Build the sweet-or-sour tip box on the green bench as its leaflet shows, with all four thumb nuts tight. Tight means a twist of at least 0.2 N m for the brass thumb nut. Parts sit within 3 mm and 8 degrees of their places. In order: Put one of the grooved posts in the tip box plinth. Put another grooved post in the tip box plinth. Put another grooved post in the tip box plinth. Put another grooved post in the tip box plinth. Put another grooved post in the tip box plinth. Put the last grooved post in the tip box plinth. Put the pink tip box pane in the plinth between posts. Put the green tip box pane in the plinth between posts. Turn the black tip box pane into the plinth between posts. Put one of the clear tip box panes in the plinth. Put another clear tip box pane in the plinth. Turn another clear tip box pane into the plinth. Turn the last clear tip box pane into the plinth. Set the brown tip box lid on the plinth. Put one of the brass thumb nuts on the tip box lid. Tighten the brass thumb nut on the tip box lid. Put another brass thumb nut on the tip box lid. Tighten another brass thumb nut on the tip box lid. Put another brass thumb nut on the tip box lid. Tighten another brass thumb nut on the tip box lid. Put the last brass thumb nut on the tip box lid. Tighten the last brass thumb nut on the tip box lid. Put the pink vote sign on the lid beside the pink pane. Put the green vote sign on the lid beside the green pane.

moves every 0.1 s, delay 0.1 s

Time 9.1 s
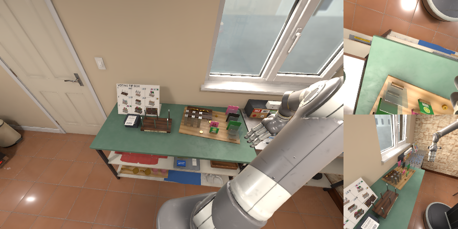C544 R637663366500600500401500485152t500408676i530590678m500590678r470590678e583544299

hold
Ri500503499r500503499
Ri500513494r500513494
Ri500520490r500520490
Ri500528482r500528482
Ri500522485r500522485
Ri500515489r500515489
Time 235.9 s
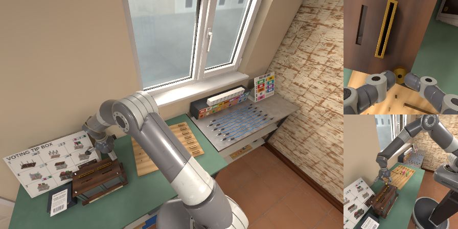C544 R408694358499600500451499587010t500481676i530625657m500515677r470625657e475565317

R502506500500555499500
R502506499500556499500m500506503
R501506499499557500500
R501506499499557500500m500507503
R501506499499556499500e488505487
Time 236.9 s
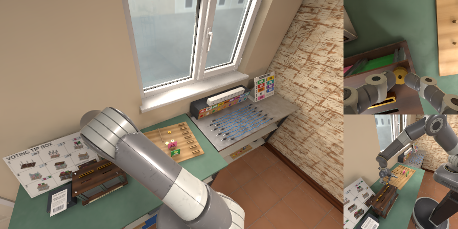C544 R408693358500600500600500502011t500481676i530625657m500515678r470625657e464565302

R500501499499527500500
R500498499499501500500
R500498500500472500500
R500498500500452500500m500496498
R501499500500445500500m500494497
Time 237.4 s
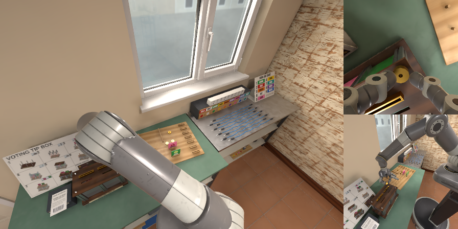C544 R408692358500600500600500498018t500482676i530625657m500523681r470625657e462566299

R501500500500444500500
R500499500500444500500
R500499500500444500500
R500500500499444500500
R500501500499445500500
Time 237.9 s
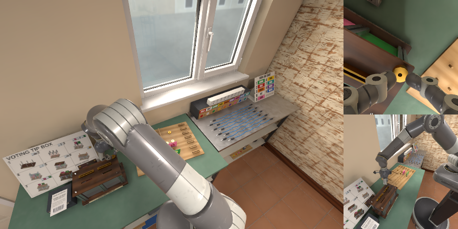C544 R408692358500600500538500593012t500482676i530625657m500517678r470625657e470564309

R501500500500445500500
R501500500500445500500
R500500500499446500500
R500500500499447500500
R500500500500447500500
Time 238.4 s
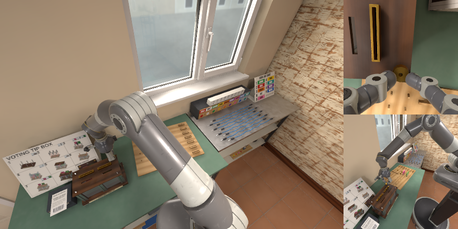C544 R408692358500600500445500584012t500482676i530625657m500517678r470625657e475564316

R501500500500448500500
R501500500500448500500
R500500500500447500500
R500500500500447500500
R500500500500448500500
